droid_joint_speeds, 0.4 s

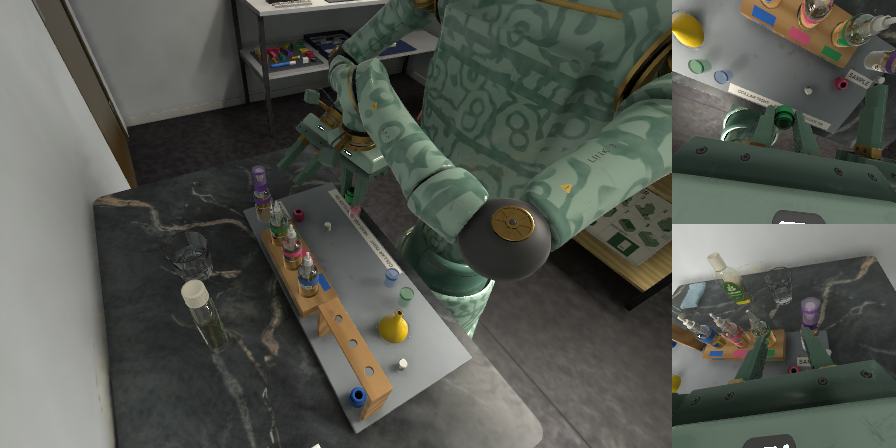R joints 26 45 -56 136 18 -87 86, 445 -151 158, 82 16 -55, 19 -98 1, 49. L joints 75 8 -82 105 113 -125 150, 367 -31 167, 0 0 -100, 21 -98 0, 25. Torso joints 321. Base. Camera 645 369 607, -35 -57 -74, -88 47 6

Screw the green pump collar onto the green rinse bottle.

[-0.03, -0.41, -0.25, -0.59, -0.72, 0.39, 0.07, 0.51, 0.11, -0.35, 0.18, -1.01, -0.10, 0.08, -0.12, 0.84, 0.003, 0.000, 0.000, 0.000]
